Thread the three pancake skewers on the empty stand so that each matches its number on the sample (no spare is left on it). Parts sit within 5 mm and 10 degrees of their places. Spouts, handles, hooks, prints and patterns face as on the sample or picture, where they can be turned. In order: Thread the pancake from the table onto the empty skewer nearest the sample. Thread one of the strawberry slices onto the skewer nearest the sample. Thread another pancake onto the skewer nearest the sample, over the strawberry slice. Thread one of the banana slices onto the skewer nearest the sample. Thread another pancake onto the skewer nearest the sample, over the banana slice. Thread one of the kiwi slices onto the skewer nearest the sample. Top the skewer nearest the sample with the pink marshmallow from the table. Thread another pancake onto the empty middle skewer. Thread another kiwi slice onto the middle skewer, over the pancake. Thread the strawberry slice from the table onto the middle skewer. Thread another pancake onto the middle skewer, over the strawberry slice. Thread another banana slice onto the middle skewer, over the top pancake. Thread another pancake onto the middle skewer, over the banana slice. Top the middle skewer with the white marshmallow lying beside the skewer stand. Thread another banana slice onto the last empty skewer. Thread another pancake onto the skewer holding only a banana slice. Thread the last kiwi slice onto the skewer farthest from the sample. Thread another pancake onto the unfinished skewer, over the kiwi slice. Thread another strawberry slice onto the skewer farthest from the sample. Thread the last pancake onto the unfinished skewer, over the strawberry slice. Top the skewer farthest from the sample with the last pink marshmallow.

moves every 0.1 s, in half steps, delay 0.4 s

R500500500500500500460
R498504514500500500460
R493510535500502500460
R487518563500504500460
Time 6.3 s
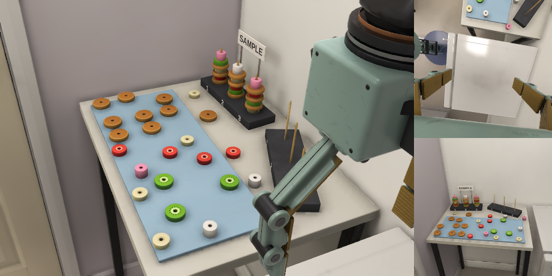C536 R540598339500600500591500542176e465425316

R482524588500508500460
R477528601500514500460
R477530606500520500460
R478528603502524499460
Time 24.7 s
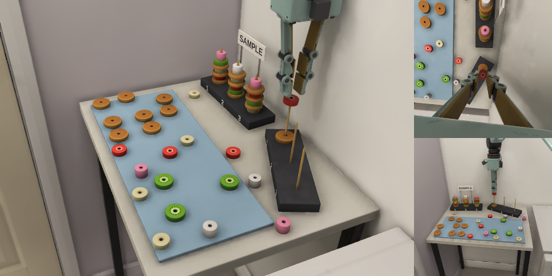C536 R551620474500600500593500537023e479484395

R500518500
R500540500
R500568500
R500584500
R500594500
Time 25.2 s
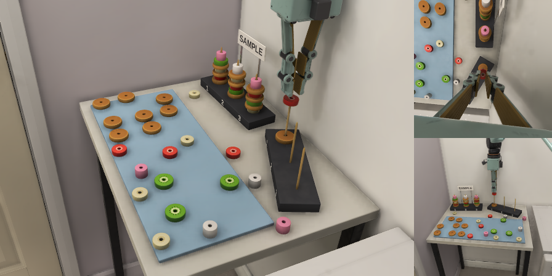C536 R551620474500600500593500537016e479484395

R500592500
R500568500
R499542498
R499518498
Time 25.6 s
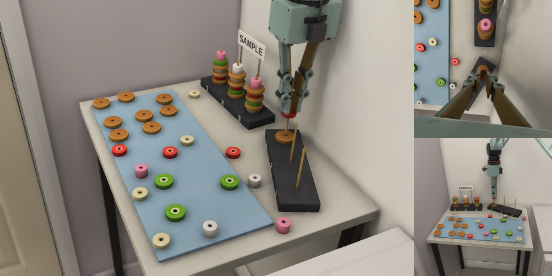C536 R551634474500600500593500537016e482490398

R500508500
hold
R500502500
R500498500500500500540
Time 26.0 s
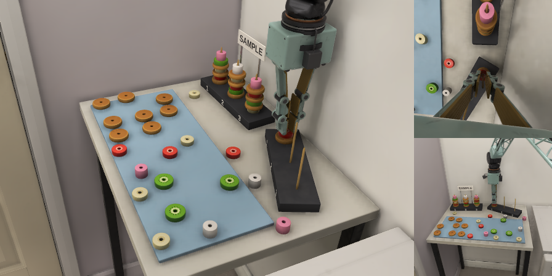C536 R551646474500600500593500537016e484498401

R500478500500500500540
R500450500500500500540
R500416500500500500540
R500396500500500500531
R500388500
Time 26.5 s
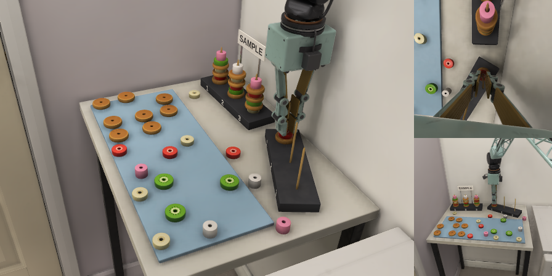C536 R551647474500600500593500537016e484498401

R500386500
R500396500
R498410501
R479436504
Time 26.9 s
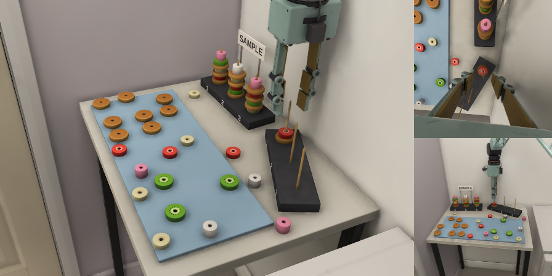C536 R551628474501600501593499537058e481489397

R453462508
R420484514
R399500517
R392514516
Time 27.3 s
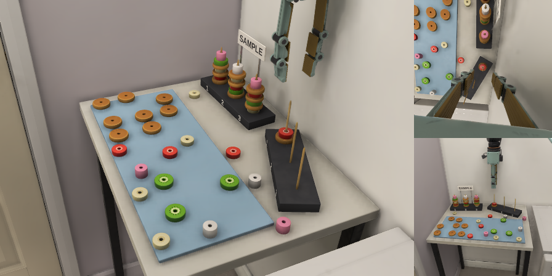C536 R551608474501600501593499537058e477478393

R395528517
R398546516499498503500
R404558515
R409564515
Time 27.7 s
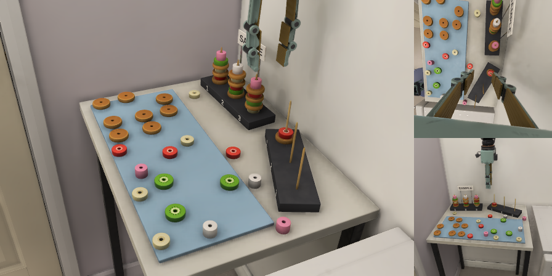C536 R533605477501600501593499537058e468470393

R412566516
R411568514
R411568514
R411566514
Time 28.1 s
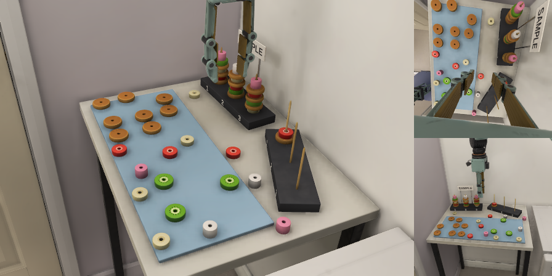C536 R512615480501600500592499538058e457466397

R411568514
R412566513
R417564513
R429554511
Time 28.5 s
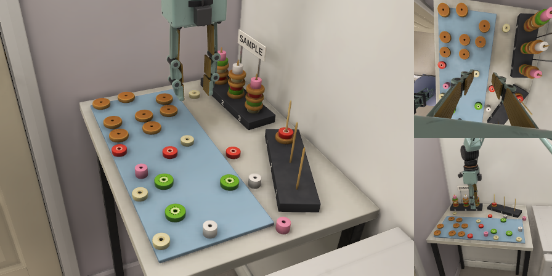C536 R493630483501600500592499538058e449468404

R446540509
R469522505
R486508503
R496502500
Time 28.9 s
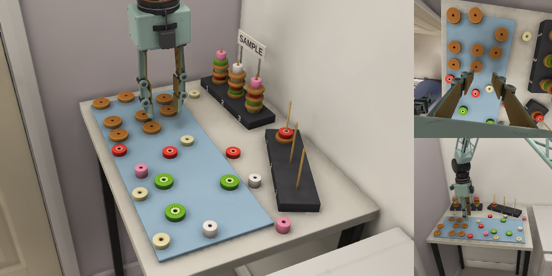C536 R475644486501600500592499538058e441472412

hold
hold
R500514500
R500530500
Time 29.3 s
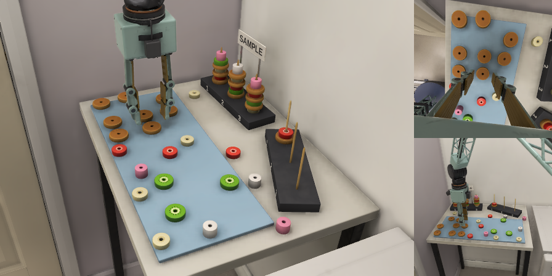C536 R469648487501600500592499538058e438475415

R500538500500498500500
R500532500500498500488
R500518500
R500508500
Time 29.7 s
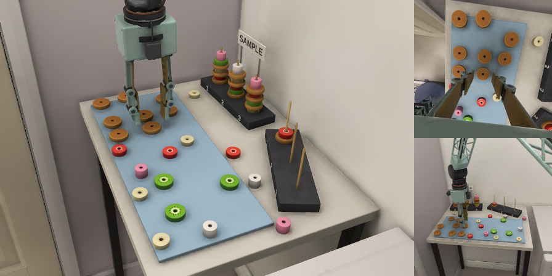C536 R469650487500600500592500538058e438475416

hold
hold
hold
hold
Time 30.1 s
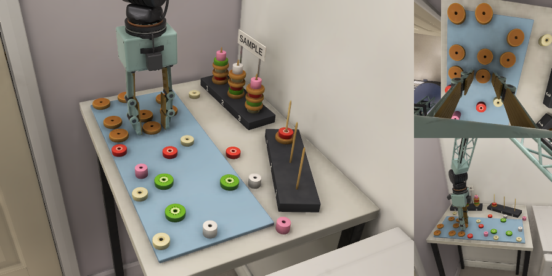C536 R469655487500600500592500539054e439480418

hold
R502480499
R508460498
R533444495
R561444492
R583452487
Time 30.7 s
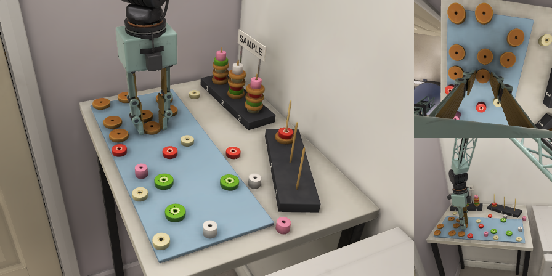C536 R469655487500600500592500539047e439480418

R596460485
R598466486
R598466486
R597464484
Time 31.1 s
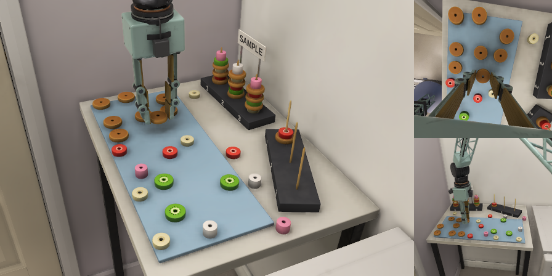C536 R475645486500600500592500539047e441474413

R599466484
R599466484
R597466484
R597466484
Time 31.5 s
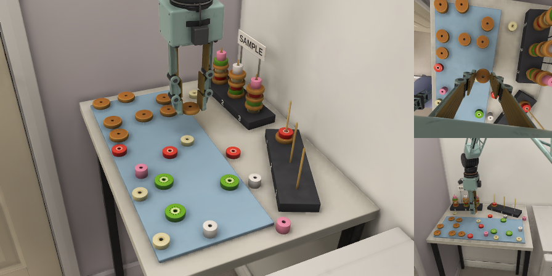C536 R496637483499600500592501539047e452473407

R597468484
R599470484
R599474484
R592484487
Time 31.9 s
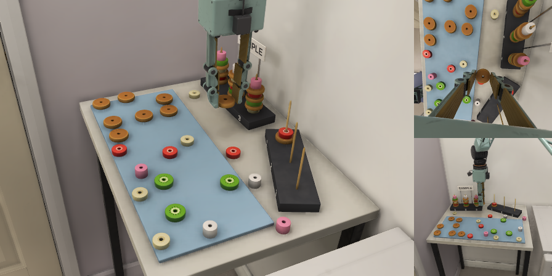C536 R514631480499600500592501539047e463475402

R580494489
R556502492
R535502494
R515502499
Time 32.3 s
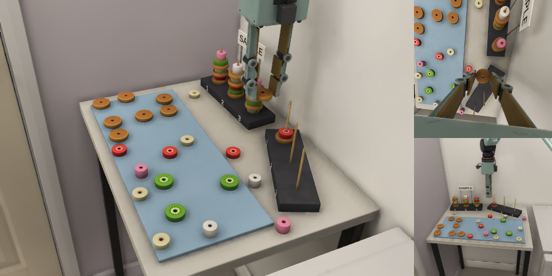C536 R537623476499600500592501539047e473480397

R504502500
hold
hold
hold
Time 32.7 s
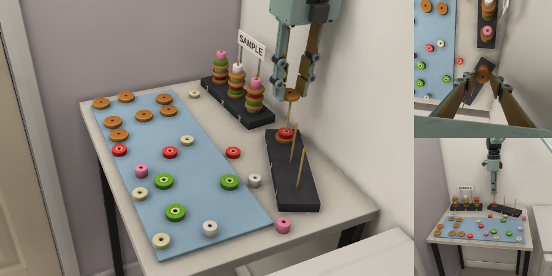C536 R551622474499600500592501539047e480485396

hold
hold
R500510500
R500520500
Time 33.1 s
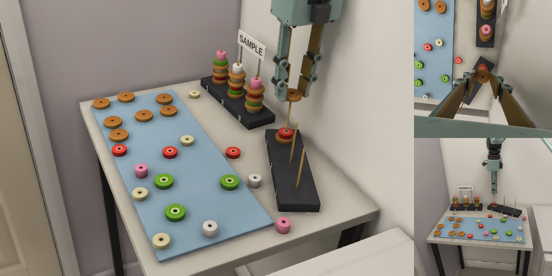C536 R551622474500600500592500539047e480485396

R500524500
R500518500500500500508
R500510500
hold
hold
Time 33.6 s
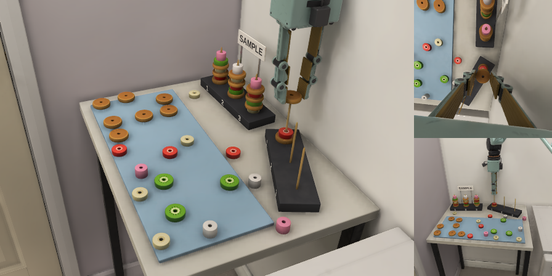C536 R551624474500600500592500539047e480486396

R500494500
R500478500
R500460500500500500473
R500462500
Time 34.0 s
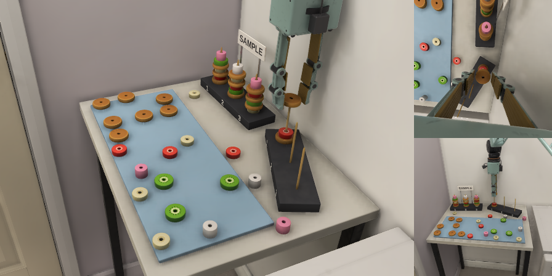C536 R551627474500600500592500539055e481488397

R500482500
R500498500
hold
hold
